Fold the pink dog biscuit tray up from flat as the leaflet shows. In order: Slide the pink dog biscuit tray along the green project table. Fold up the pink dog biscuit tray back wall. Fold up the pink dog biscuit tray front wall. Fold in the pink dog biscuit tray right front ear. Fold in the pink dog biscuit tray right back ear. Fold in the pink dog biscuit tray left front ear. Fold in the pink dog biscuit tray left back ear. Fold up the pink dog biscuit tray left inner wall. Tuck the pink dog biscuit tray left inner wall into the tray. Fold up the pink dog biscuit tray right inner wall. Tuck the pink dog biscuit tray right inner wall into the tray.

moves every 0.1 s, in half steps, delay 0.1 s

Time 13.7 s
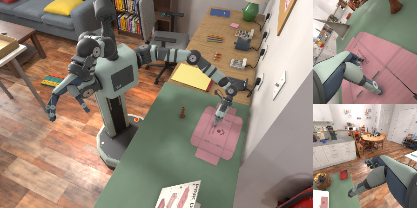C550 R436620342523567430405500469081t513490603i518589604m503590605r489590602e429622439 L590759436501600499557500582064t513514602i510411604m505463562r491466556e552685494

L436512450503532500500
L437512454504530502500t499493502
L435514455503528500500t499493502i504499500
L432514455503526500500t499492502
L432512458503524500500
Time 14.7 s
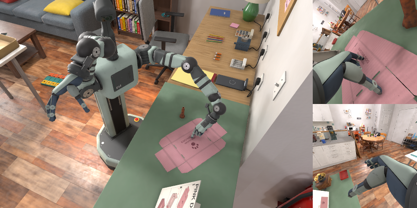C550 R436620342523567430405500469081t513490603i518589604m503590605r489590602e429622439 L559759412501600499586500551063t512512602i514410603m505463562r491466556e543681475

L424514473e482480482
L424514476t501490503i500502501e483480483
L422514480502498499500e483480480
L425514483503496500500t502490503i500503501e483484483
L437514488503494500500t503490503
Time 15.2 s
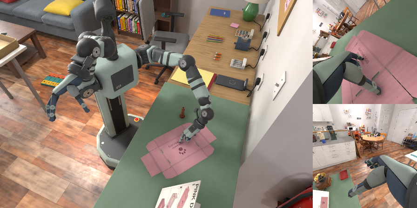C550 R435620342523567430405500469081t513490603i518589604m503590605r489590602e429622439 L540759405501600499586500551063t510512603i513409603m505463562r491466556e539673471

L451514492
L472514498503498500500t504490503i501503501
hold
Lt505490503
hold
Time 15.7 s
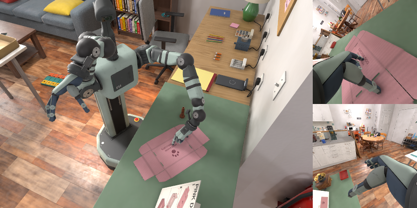C550 R436620342523568430405500469081t513490603i518589604m503590605r489590602e429622439 L533759403501600499585500553061t511510603i513411604m505463562r491466556e537671470

hold
Ri499500500m500494500r500499500 Lt505491503
Ri497500500m500472495r500483501 Li501503501
Ri496500500m501453477r501456489 Lt506491503
Ri496500500m502456463r502447464
Rm502475466r502464455 Li502504501
Rr501487465 Li501505501
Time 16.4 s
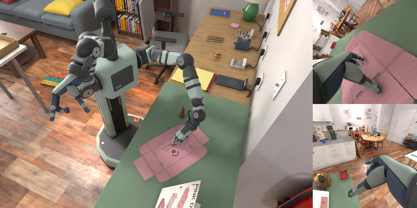C550 R435620342523568430405500469061t513490603i513588604m505538572r491535571e429622439 L533758402501600499585500553060t512510603i513411604m505463562r491466556e537671470

Rm500498493 Li501506502
Rm500500495r500500495 Li501507502
Lt505491502i501509502
R503506497501498502500 Lt505492502i501510502
R517528486508494506500 L495516507t505492502i501511503
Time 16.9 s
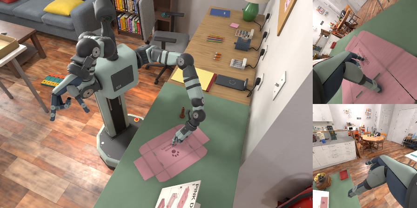C550 R436620341523568430405500468060t513489603i513588604m505537562r491534556e429622439 L533758402500600499585500553059t514510604i513413604m505463562r491466556e537671470

R538562467519486516500 Li501512503
R560602453530476522500 Li502512503
R576640448538466528500 Lt503493502
R587678448547458533500e527530424
R592708460553450534500e529540411 Lt502494502
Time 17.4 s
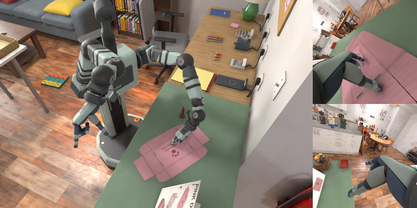C550 R452652331520589459417493444060t513489603i513588604m505537562r491534556e435627426 L532758402500600499585500553058t514509604i512414604m505463562r491466556e537671470

R591734480560444533500e531552410
R590750507563436533500e532562412
R601752537560420530500e533570416 Lt501494502
R624732570552398524500e532572433 Lt501495502
R649686596537378513500e533566456 Lt500495501
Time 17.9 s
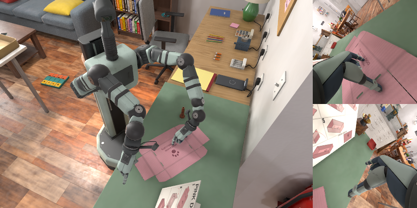C550 R479717338496598518473517405060t513489603i513588604m505537562r491534556e444643405 L532758402500600499585501553058t514509604i513415605m505463562r491466556e537671471

R658624604520378499500e529548478
R651578608508388488500e525534489
R632546600500406484500e520526496
R604526587496426483500e517522498 Lt500495502i503511503
R575514565497448484500e510516499
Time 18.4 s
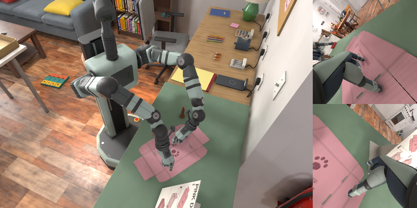C550 R515738365484598515561522424060t513489603i513588604m505537562r491534556e450652402 L532758402500600499585501553058t514510603i512414605m505463562r491466556e537671471

R547504542498470489500e507510499 Lt500496501
R520500517499488493500 Lt499496501
hold
R497498500500500500500
hold
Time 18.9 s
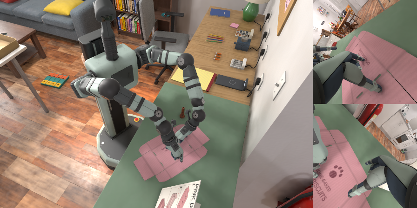C550 R521739370487598512573517433060t513489603i513588604m505537562r491534556e450653402 L532758402500600499585501553058t514510603i513415605m505463562r491466556e537671471

Lt499496501
R500500500
Lt498497501
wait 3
R502510493t500503501i500497501 L499518508
R505520485t500506501i500493500
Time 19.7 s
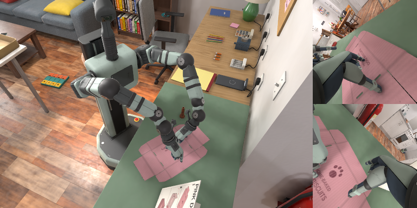C550 R522740369487598512572517433059t513490603i513587605m505537562r491534556e451654402 L532758402500600499584501554058t513510603i513415605m505463562r491466556e537671471

R510530478t500509500i500490496 Li503510502
R513534473t500510495i500490491
R514538470t500511490i500491488
R512540471t500511487i500492490 Lt498497500
R512540471499498498500t500507491i500497494
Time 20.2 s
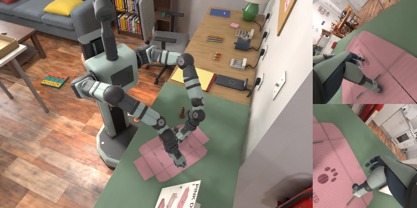C550 R525749362487598512572518433035t513506596i513570594m505537562r491534556e455664399 L532758402500600499584501554058t513510603i513415605m505463562r491466556e537671471

R513538473i500498498
R510532478i500498499
R507528483t500505500i501493499m500500498r500500498
R502522490t500501499i500499500m500499500r501500500
R499518496t500503499i500497499r500500499
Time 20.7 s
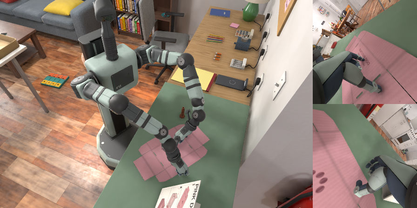C550 R528758357487598511573517434026t513512591i513564591m505537561r492534555e458675398 L532758402500600499584501554058t513510603i513414605m505463562r491466556e537671471

R500512500t500499499i500503500m500500501r500500501 Lt497498500
R498510501
R498506501 Lt497497500
R498504501 Lt498496500
Lt498495500
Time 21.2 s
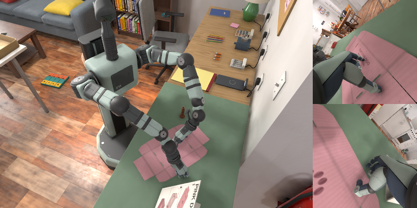C550 R527760357487599511573517434028t513511590i513567591m505537562r492534555e459676398 L533758402500600499584501554058t513510602i513414605m505463562r491466556e537671471

Lt498495501
Ri500501501
Ri499501501
Li502511502
Ri499501501
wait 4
Ri500502501 Lt499496500
hold
hold
Ri499502501 Lt499496501i503511503
hold
hold
R491504508501502502500 L499528508
R483506517501506502500 L499538508505500496500
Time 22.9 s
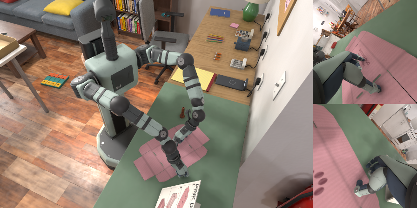C550 R527760357488599511573517434028t513511590i513567591m505537562r492534555e458675398 L532758402500600499584501553058t513509603i513415605m505463562r491466556e537671470

R480508523 Lt499496501
R481508521 L499540508
R489506512
R494506508i500496500 Lt499497500
Ri501493500 L498540510
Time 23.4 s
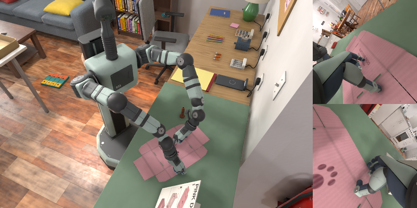C550 R524759361488599511571516432032t513511590i512574592m505537562r492534555e457671397 L533758402501600498584501554057t513509603i514415605m505463562r491466556e537672470

Ri501491499
Ri501490499 Lt498496501i501511502
Ri501489499
Ri502488499
R495506507i502487498 Lt498495501
R492506509i502486498 Li501510502
R494502511i502485498 Lt498496500
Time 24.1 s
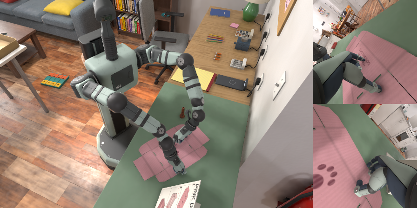C550 R524759361488599511571516431031t513511590i512573592m505537562r492534555e457671397 L532758402500600498585501553058t513510603i514415605m505463562r491466556e537672470

R496496511i502484497 Li500510502
R498488513 Lt498496500
R495484515i503483496 Li499511502
R492480518i503482496
R490478522i503481495
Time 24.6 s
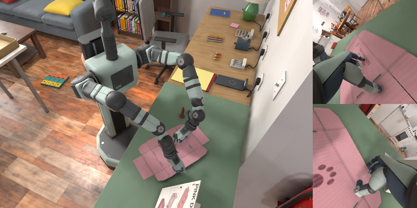C550 R523756361488599511570516431031t513511590i512573592m505537562r492534555e455666398 L532758402500600498585501553058t513510602i515415605m505463562r491466556e537671470

R488476529i503481495 Li498511502
R485480534i503481495
R486494530
hold
Ri500498502 Li499511502
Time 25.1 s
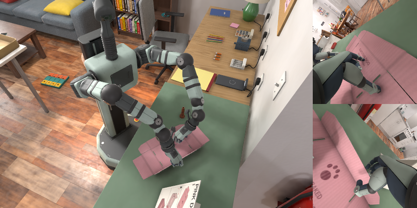C550 R520748366489599511571516431022t513511590i515554586m505537562r492534555e452659399 L532758403500600498585501553058t511509602i513415605m505463562r491466556e537672470

Ri499503504 Lt501497501
Ri498507505
Ri498510506
Ri498512506 Lt502496501
Ri498511506
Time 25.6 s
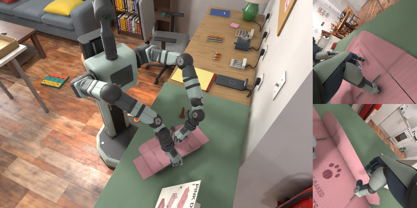C550 R521748366489599511571516431024t513511590i515559587m505537562r492534555e452659399 L532758402500600498585501552058t511510603i513415605m505463562r491466556e537672470

Ri498510505
Ri499506504
Ri499502503 Lt502497501
Ri500497502
Ri501493501 Lt502497501
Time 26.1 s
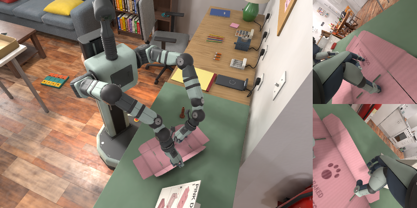C550 R521749366489599511571516431033t513511590i511577593m505537562r492534555e452660399 L532758402500600498585501552058t512510603i513415605m505463562r491466556e537672470

Ri501490500
Ri502488499 Lt503496501
Ri502487498 Lt503497500
Ri502486498
Ri502487498 Lt503497500
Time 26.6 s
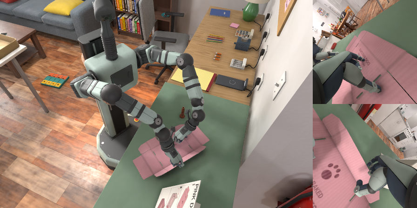C550 R521748366489599511571515431031t513511590i512573592m505537562r492534555e452660399 L532758402500600498585501552058t512510603i513415605m505463562r491466556e537672470

Ri502488499 Lt505497501
Lt505497501
Lt504497501
Ri500497502
Ri500499503
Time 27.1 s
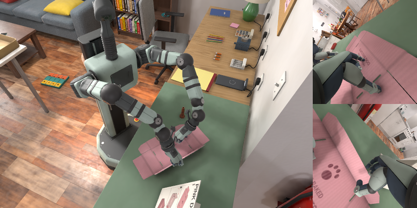C550 R521748366489599511571515431025t513511590i514562589m505537562r492534555e452659399 L532758402500600498585501552058t512510603i513415605m505463562r491466556e537672470

Ri500501504
R500518503i499502504 Lt504497500
R508522482503502503500i499503504
R517530464i499503503
R519548460503502503500i500502502
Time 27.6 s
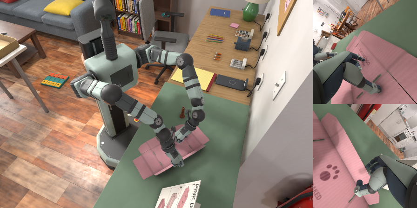C550 R522749363489599511570516431027t513511590i513566592m505537562r492534555e454664398 L532758402500600498585501552058t512510602i513415605m505463562r491466556e537672470

R517554467i500502501 Lt505497501
R507546486i500501499
R498532504i500501498
R490514516
R486498523
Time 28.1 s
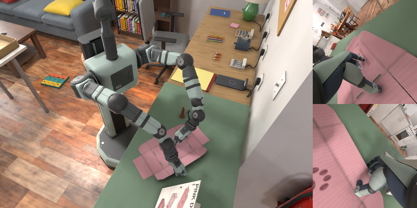C550 R524760359488598512570517430028t513511590i513567592m505537562r492534555e457672397 L532758402500600498585501552058t513510602i513415605m505463562r491466556e537672470

R486484523
R487474522
R484466527 Lt504497500i498511502
R481466533i501497499m500500501
R476474539i501494499
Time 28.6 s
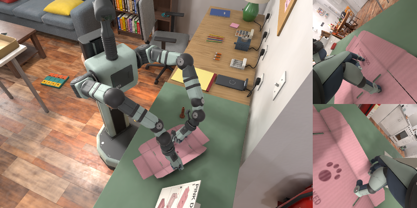C550 R520753366488599512570517430031t513511590i512573592m505536562r492534555e453661399 L532758402500600498586501552058t513510602i513415605m505463562r491466556e537672470

R473486545i501492499
R472502548i502489498
R475514545i502486498
R479526540i503483497m501502502
R484532530i503483497m500503503
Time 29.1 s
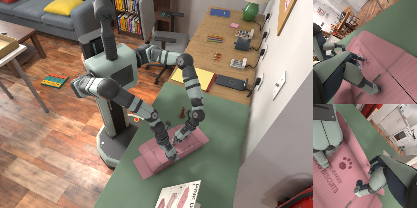C550 R513750378488599511570516430030t513511590i513571591m505536562r492534555e450654401 L532758402500600498585501552058t512510602i513415605m505463562r491466556e537672470

R490524516m500501500
R494518511e499510493
R494516508i501494500
Ri501494501
Ri500495502
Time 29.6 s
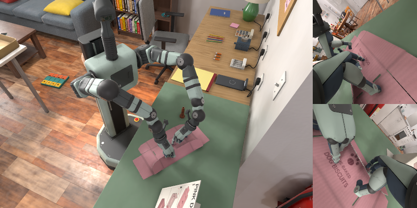C550 R512753380489599511569515430027t513511590i514565589m505537563r492534555e449654400 L532758402500600498586501552058t513510602i513415605m505463562r491466556e537672470

Lt504496501
R495514507i500496502
Ri500496502
Ri500496503
Ri500497503
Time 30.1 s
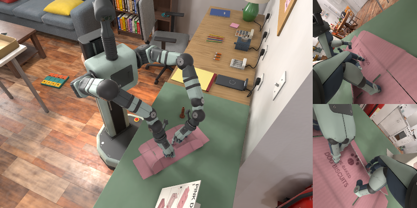C550 R512753380489599511570515430028t513511590i513566590m505537562r492534555e449654400 L532758402500600498585501552058t512510602i513414605m505463562r491466556e537672470

hold
hold
Ri500498503 Lt504497501
hold
Ri500499503
R499496498
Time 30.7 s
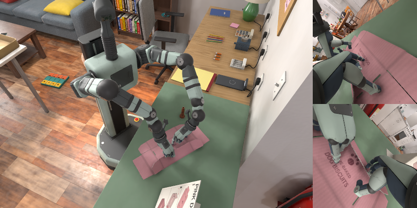C550 R512753380490599511570515430028t513511590i513566591m505537562r492534555e449654400 L532758402500600498586501552058t512510602i513415605m505463562r491466556e537672470

R503468492i500500502 Lt504497500
R502456496500498500500i500499501
R498458510495498494500 L501538507
R484478540488496486500i500500499 L506522500
R471502570482492482500i500501498 L515502490507498496500
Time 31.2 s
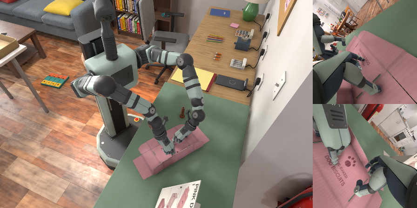C550 R512744382492599509571512431028t513511590i513566593m505537562r492534555e445647403 L532758402500600498585501552058t512510602i513414605m505463562r491466556e537672470

R459518588480490480500 L532490470506500495500
R459524591483492480500 L543486452503502495500t499501501
R461540581487494485500i500501500 L533496461502502496500t497503501i499503500
R467558563i500501500 L514512483500502497500i501491498
R477560541497500497500e548548504 L505520496i501487497
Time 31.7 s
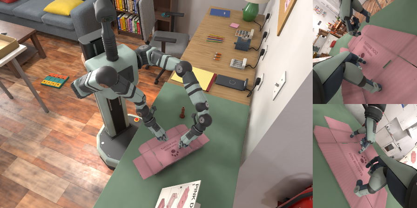C550 R503751403508600494576490436028t513511590i513567592m505537562r492534555e452646413 L540757394502600502586498550053t514510603i511425607m505463562r491466556e535681464

R487550522499500498500e531550481 L500522500i501486497
R495534507e516538478 L497522500i502489497
R499520498 L494520500i502492497
R499510498
hold
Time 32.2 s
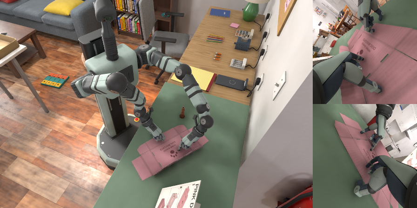C550 R501760407509599493576489436028t513512590i513568592m505537562r492534555e457654410 L541759394502600500586498550061t513511603i512411604m505463562r491466556e535684464

R497510497
hold
Rt500498501
Li502496499
hold
Li502497499
R497508490500498500500 L493522501505500496500t499499500
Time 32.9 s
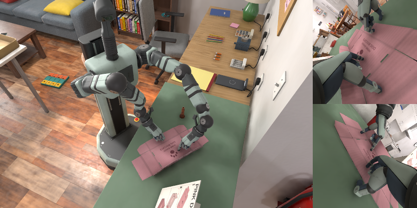C550 R501760407508599494576490436028t513511591i513568592m505537562r492534555e456653410 L541759394502600500586498550062t513511603i513409603m505463562r491466556e535684464

R496504477 L493532501
R498504467500498500500 L493536501t499499500
R505504469500498500500t498499500 Lt499499500i501500500
R507502478 Li501501500
R504500486t498500500
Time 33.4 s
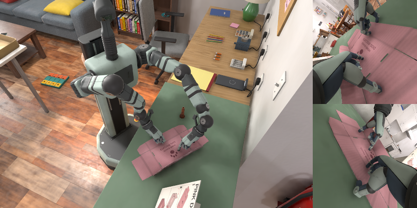C550 R501760403508600494577490437031t514508591i513568592m505537562r492534555e454653406 L542759394502600499586499550062t513511603i513408603m505463562r491466556e535685464

Lt499498500i501502501
Rt498503499 Lt499497500
Rt498504499 Lt499496500i501503501
Rt497504499 L491536502t499494501i501504501
Rt497505499 Li501505501
Li501507502
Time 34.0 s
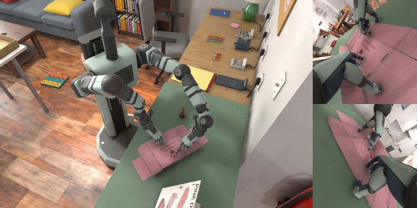C550 R501760402508600494577490437031t514509591i513568592m505537562r492534555e453653406 L542759394502600499586499550063t513511602i513408602m505463562r491466556e534685463

Rt497505498 Li501509503
R505500488 Lt499494502i502511504
R507498486t497505498 Li502514504
R508492485 Li502516505
R508484485t498505498 Lt498493501i503516504
